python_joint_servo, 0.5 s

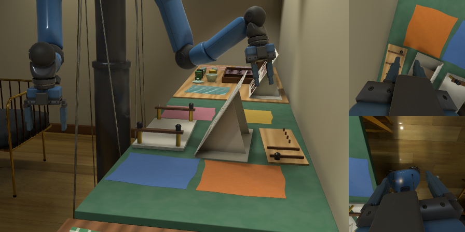R joints -9 16 89 0 -105 9, 528 -141 962, 0 0 -100, 0 -100 0, 94. L joints 50 16 110 9 -109 -51, 412 563 1086, 30 13 -95, -6 -99 -16, 36. Torso joints 812. Base. Camera 1809 190 1338, -97 5 -26, 5 100 2
right.servo_j([-0.164, 0.284, 1.552, 0.000, -1.835, 0.164])
right.gripper.move(0.094)
left.servo_j([0.874, 0.283, 1.925, 0.153, -1.904, -0.890])
left.gripper.move(0.036)
torso.move(0.812)
base.move(0.000, 0.000, 0.000)

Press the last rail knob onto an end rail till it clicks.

right.servo_j([-0.164, 0.284, 1.551, 0.000, -1.835, 0.164])
left.servo_j([0.892, 0.371, 1.471, 0.085, -1.700, -1.004])
